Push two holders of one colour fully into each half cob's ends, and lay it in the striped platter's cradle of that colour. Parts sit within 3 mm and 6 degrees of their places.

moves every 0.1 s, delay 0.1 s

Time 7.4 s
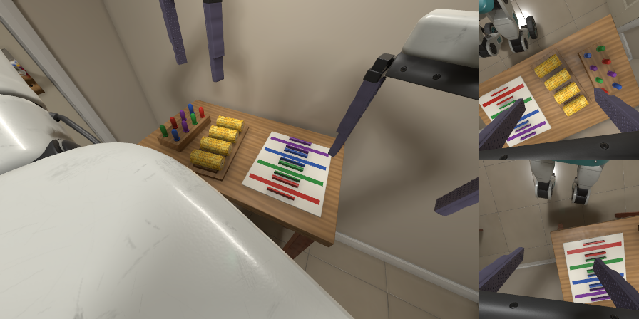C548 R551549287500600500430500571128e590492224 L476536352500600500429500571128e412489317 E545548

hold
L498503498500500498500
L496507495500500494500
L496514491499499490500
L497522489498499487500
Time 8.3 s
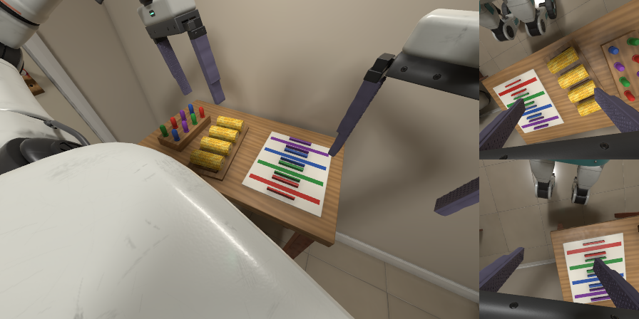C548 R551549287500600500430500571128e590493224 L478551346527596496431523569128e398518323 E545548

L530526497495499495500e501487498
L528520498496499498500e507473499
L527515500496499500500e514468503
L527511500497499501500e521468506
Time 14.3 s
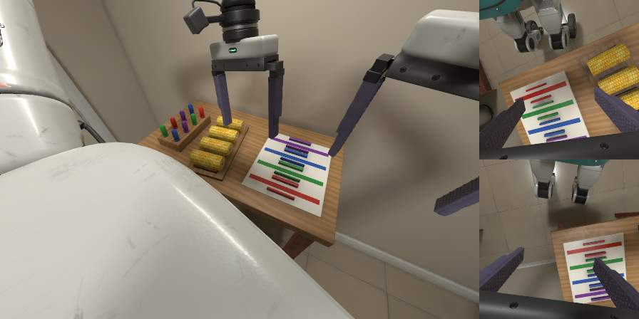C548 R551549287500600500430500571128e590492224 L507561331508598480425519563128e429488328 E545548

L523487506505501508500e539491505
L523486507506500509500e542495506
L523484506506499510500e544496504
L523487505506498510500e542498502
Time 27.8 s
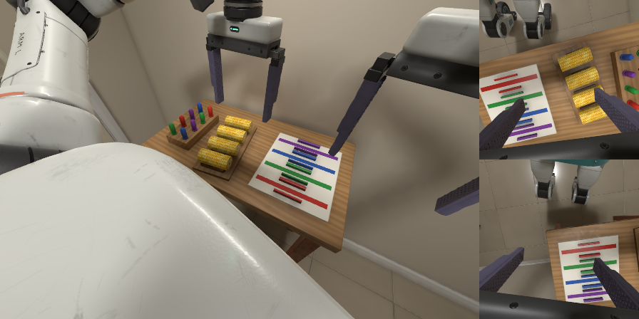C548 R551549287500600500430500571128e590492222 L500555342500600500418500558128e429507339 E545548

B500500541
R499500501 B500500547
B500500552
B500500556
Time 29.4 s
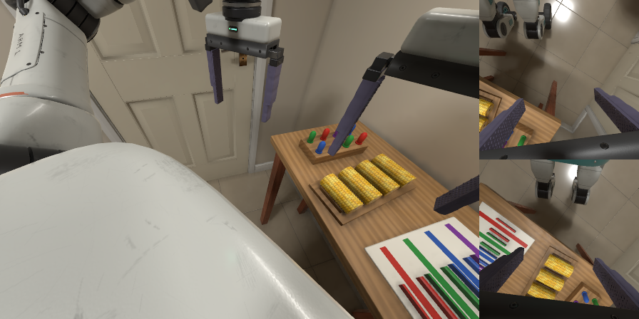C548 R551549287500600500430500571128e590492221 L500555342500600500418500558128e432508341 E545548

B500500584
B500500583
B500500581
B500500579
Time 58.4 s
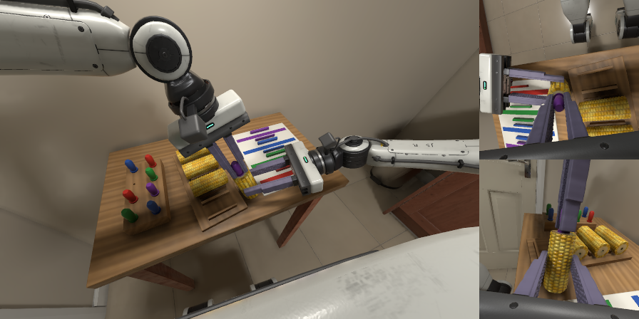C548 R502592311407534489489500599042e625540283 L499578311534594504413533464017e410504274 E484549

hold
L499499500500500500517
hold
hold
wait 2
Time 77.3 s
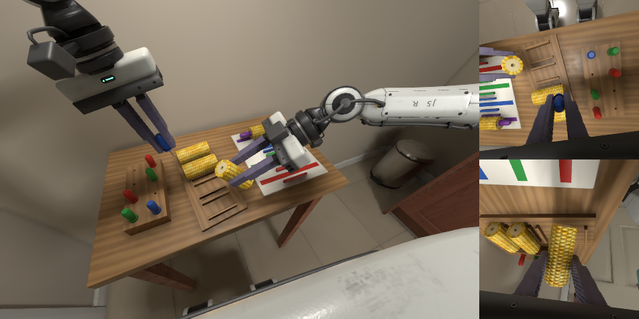C548 R495582311418556486519504402042e620532290 L464565317522598502409521463017e398498262 E484549

R514507500495504515500 L554498488501500493500e517496511
R510509501496504512500 L551500489501500493500e518497511
R507510500498503509500 L545502491500500494500e517499511
R503510500499501505500 L532505494500500496500e513501509
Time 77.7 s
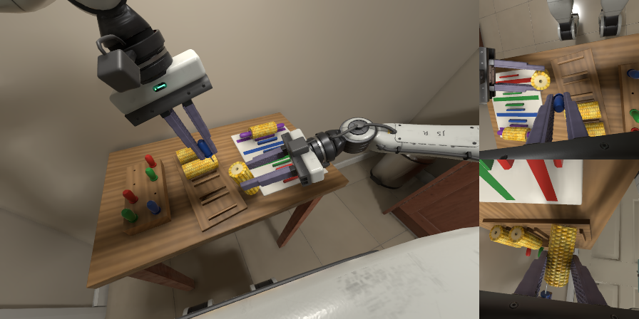C548 R500585311409539489513500401042e625538283 L485564312530595504411529464017e404497266 E484549

R502510500 L520507497500500497500e508502506
R500506500 L510505499
R500502500500500500500
hold
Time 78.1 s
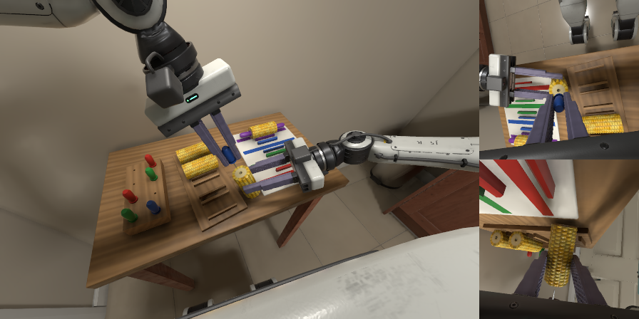C548 R501589311407535489512500401042e625540283 L495566310534594504413533464017e408497269 E484549

L499500500
hold
hold
L502506500
L505513500
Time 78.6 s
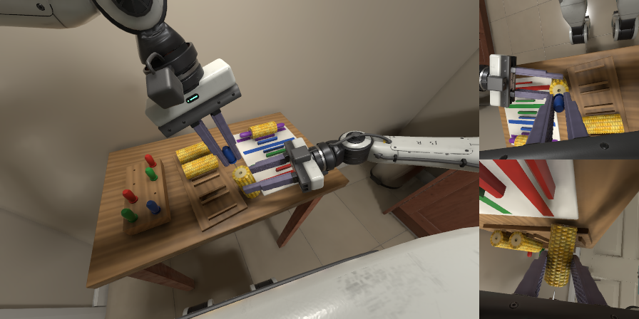C548 R501589311407535489511500401042e625540283 L495566310534594504413533464017e408497269 E484549

L506517501
R500500499500500501500 L506518501
L506517501
R500499500 L505515500501500500500
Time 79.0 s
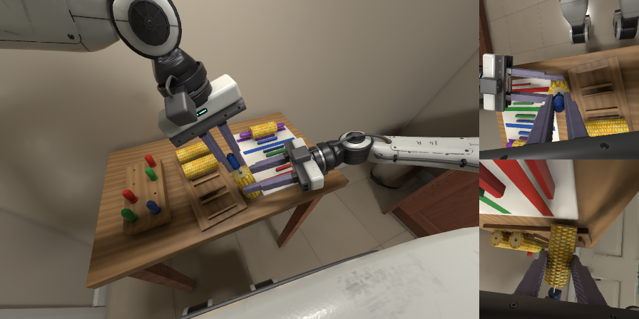C548 R501589311407534489511500401042e625540282 L498574311534594503413533464017e410500272 E484549

L504514501
L504513501
L505516501
L504515501
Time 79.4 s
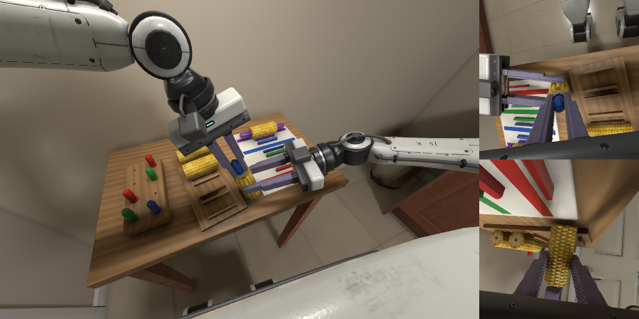C548 R502589311407534489511500401042e625540283 L500578311534594504413533464017e411502273 E484549

L503513500
hold
L501509500
L500506500e501499500
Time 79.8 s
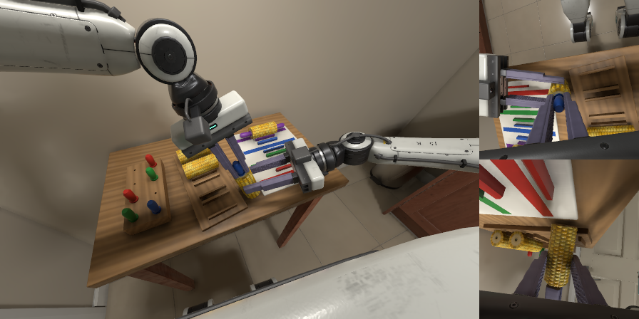C548 R502589311407534489511500401042e625540283 L500578311534594505413533464017e412502274 E484549

L499502500
L498499500
L498498500
hold
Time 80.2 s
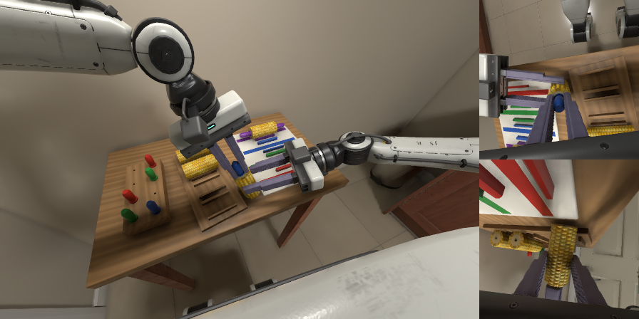C548 R501589311407534489511500401042e625540282 L500578311534594504413533464017e411501273 E484549

R501500500
hold
L499499500500500500517
hold
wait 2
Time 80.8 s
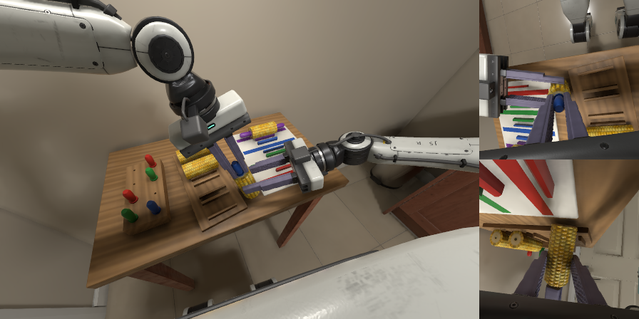C548 R501589311407534489511500401042e625540283 L499578311534594504413533464018e411501273 E484549

hold
hold
L500499500
L498493500
L494484499
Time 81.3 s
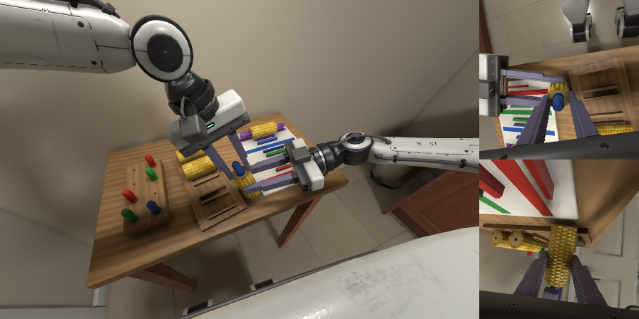C548 R501589311407534489511500401042e625540282 L499578311534594504413533464034e411501273 E484549

L488474498500500501500
L481470496499500503500
L468483491499500506500e487487484
L456500486499500509500e482490481
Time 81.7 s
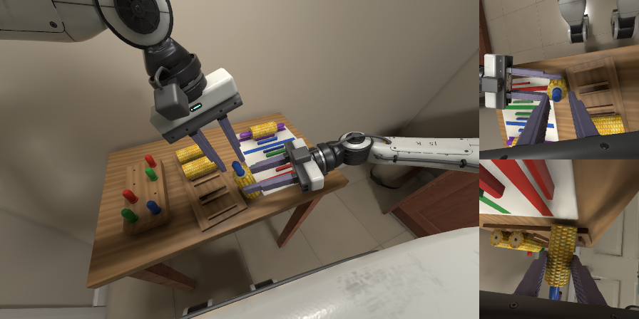C548 R501589311407534489511500401042e625540282 L494568310532595504412531464034e408497269 E484549

L451512483499500511500e480496482
R500499500 L451517483498500511500e480500484
R499493500 L450519483498500511500e481500484
R498486500 L451519483498500511500e482501484
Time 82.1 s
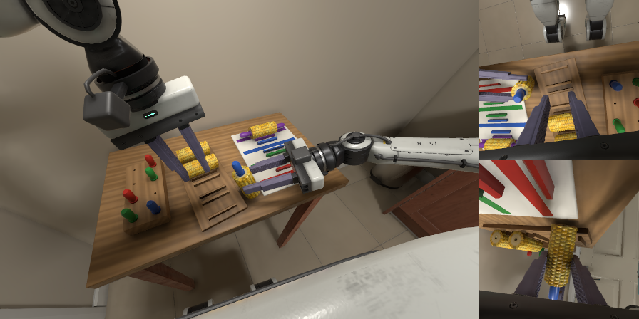C548 R501589311407534489511500401042e625540282 L474571303518598503409518463034e399495261 E484549

R494480499 L455517484499500510500e484502484
R490477499 L460515486499500509500e486502486
R489480498 L470511490499500507500e489502489
R490486499 L480507493499500504500e493502493
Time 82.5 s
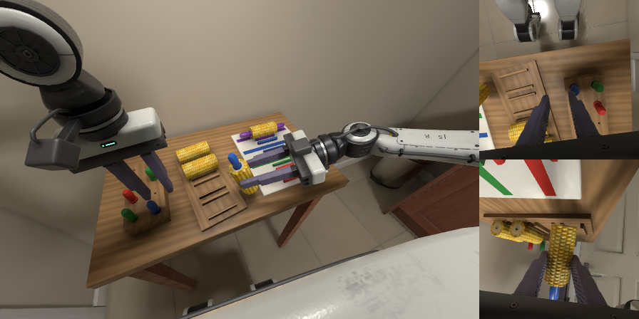C548 R499581311407534489511500401042e625538283 L454578296504600501407504463034e391496253 E484549

R494493499 L490504496
L497501499
hold
hold
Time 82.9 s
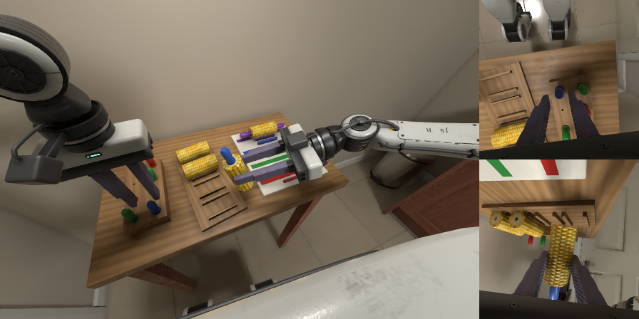C548 R496577310407534489512500401042e624537284 L448581294500600500407500463034e389497251 E484549

hold
R500499500511496501500 L500508500
R500499500523492503500 L500517500
R500500500535488504500 L500524500
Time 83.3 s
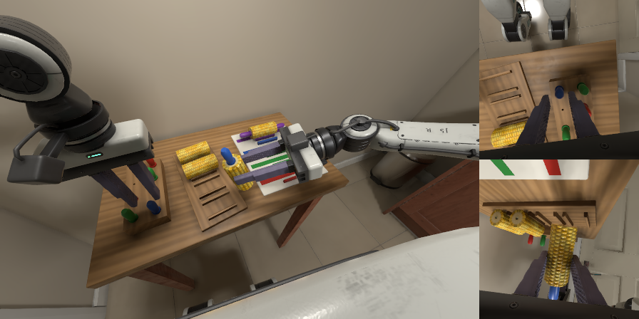C548 R496577310407534489514506401042e624537284 L448582294500600500407500463034e389497252 E484549

R500500500543484505500 L500527500
R500500500548482506500 L500524500
R500500500551482506500 L500517500500500500466
R500500500551482506500 L500509500
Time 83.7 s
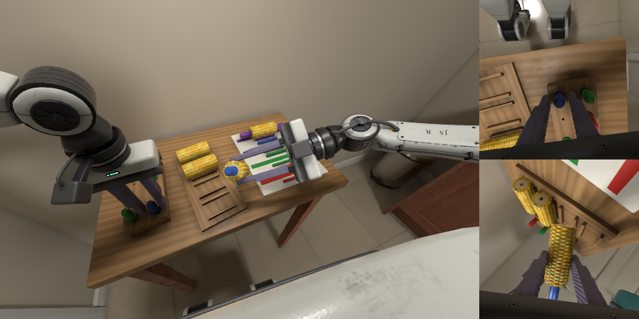C548 R496577310407534489531562428042e625540284 L448592294500600500407500463034e389502255 E484549

R500499500551481506500
R500499500552481506500e500500500
R500500500552481506500
R500500500552481506500
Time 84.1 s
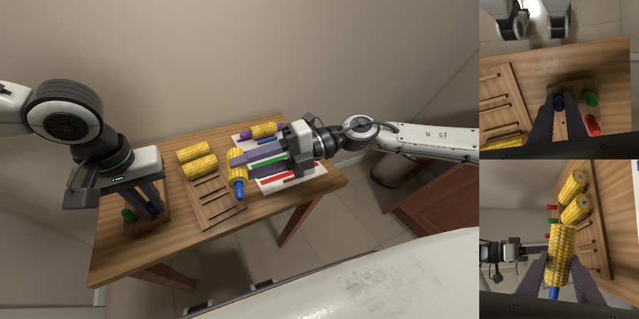C548 R496577310407534489534594503042e625541283 L448595295500600500407500463017e389503256 E484549

R500500500551481506500 L500499500
R500499500551481506500 L500492500e502493497
R500500500551482506500 L500482500
R500500499546483506500 L500472500
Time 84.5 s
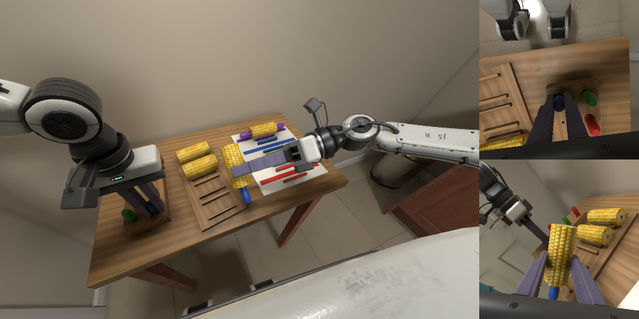C548 R496577310407535489515564575042e625543283 L448593294500600500407500463017e389501255 E484549

R500500500539486505500 L500464500500500499500
R500502500524491503500 L501456500501500496500
R500506500511496502500 L503449500501501493500e492490479
R500510500507497501500 L507447502500500491500e496490483
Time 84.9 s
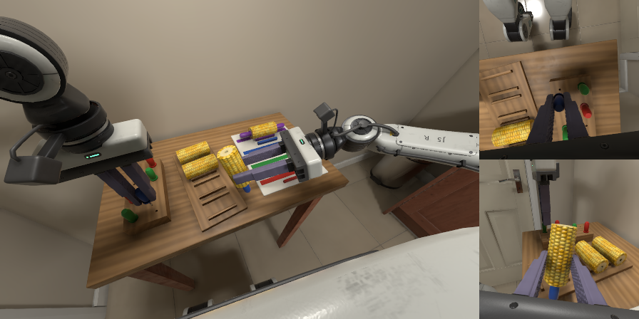C548 R496578310407534489494514599042e625545282 L449578294503600501407503463017e387497250 E484549

R500513500507497501500 L514451505500500491500e501491491
R500512500507498501500 L530466512501500491500e511492507
R501510500505498501500 L545482518501500491500e519493520
R501509500503499500500 L552493520501500491500e524496527
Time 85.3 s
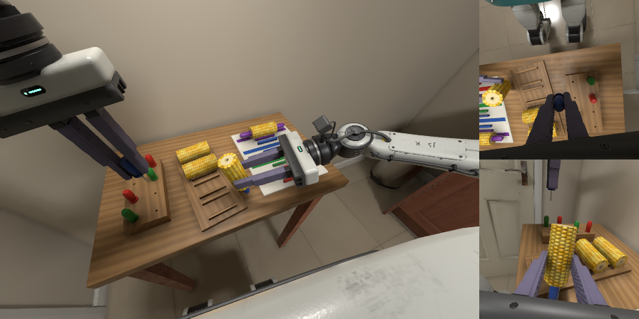C548 R496583310406534489490503599042e624547283 L456558297516599502408516463017e388493246 E484549

R500508500 L552497521501500491500e524499527
L549499519502500491500e523501525
R500501500 L544501517502500492500e520503521
L532505513501500494500e515504516
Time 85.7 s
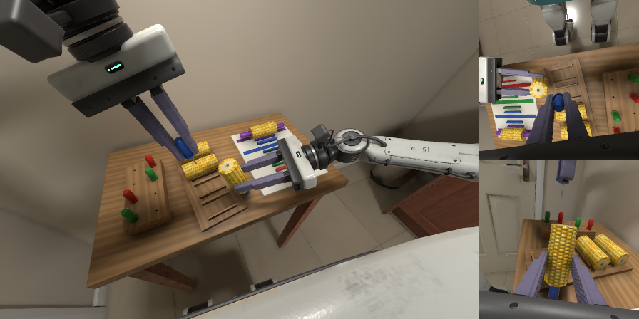C548 R496586310407534489489500599042e624548283 L478556306529596503411528464017e399492258 E484549

L520508508
L509506503
L502502501501499499500
hold
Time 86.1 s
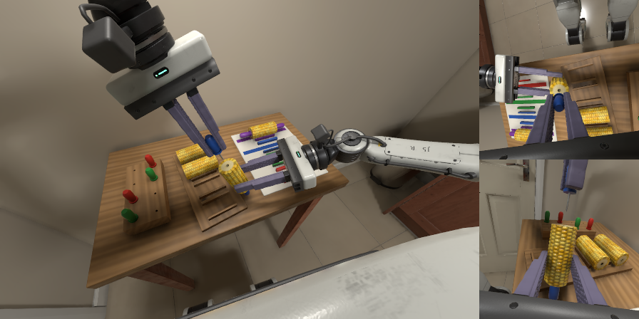C548 R496586310407534489489500599042e624548283 L488558309533594503412532464017e404493263 E484549

hold
L502506500
L505513500
L506517500
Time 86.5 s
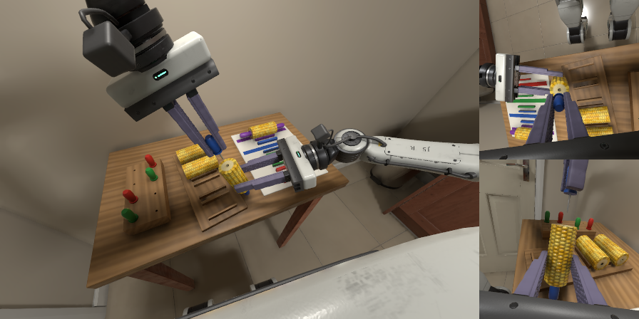C548 R496586310407534489489500599042e624548283 L488559310534594504413533464017e404493263 E484549

L506517500
L506516500
L505515500
L505514500
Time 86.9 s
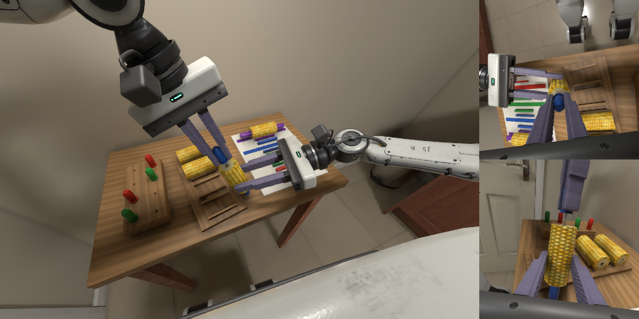C548 R496586310407534490489500599042e624548283 L491566310534594504413533464017e405496266 E484549

L505513500
L505515500
L505517500
L504512500
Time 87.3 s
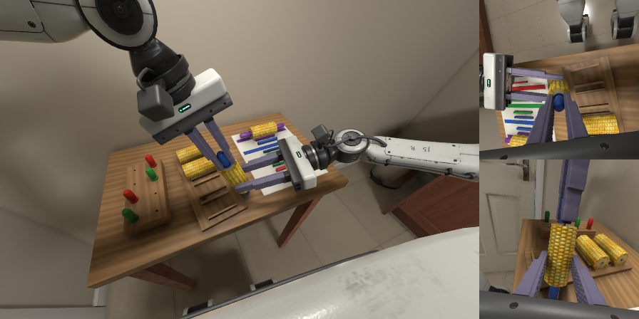C548 R496586310407534490489500599042e624548283 L492570310534594505413534464017e406497268 E484549

R499499500 Le505499502
L502507500
L500504499
L499500499
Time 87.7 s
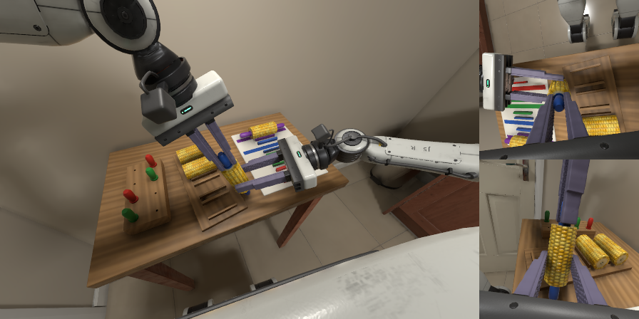C548 R497586311407534490489500599042e624548283 L493570310534594504413534464017e406496268 E484549

L498497499
L498496499
hold
hold
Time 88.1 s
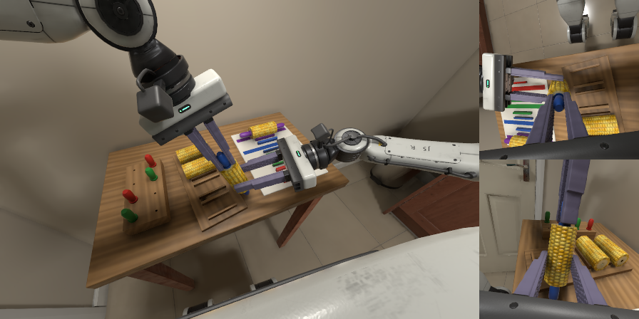C548 R496586310407534489489500599042e624548283 L492569310534594504413533464017e406496267 E484549

hold
L499498500500501500517
hold
hold
hold
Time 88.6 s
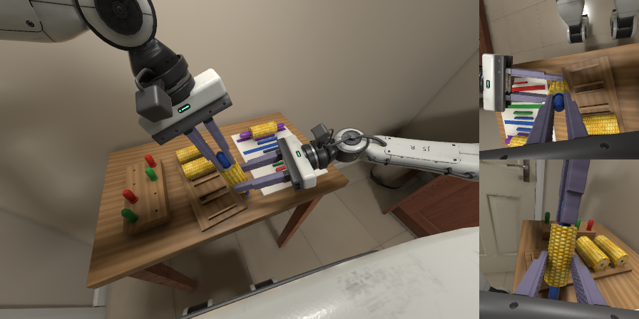C548 R496586310407534489489500599042e624548283 L492569310534594504413533464018e406496267 E484549

hold
hold
L499497500
L497490499
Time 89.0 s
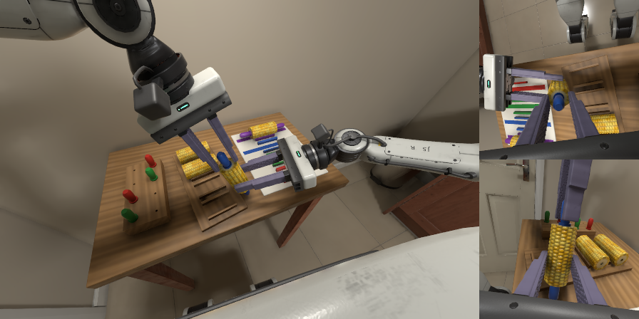C548 R496586310407534489489500599042e624548283 L492569310534594504413533464034e406496267 E484549

L492480499500499501500
L487471498
L478476493499500503500
L466493486499500507500e485493482
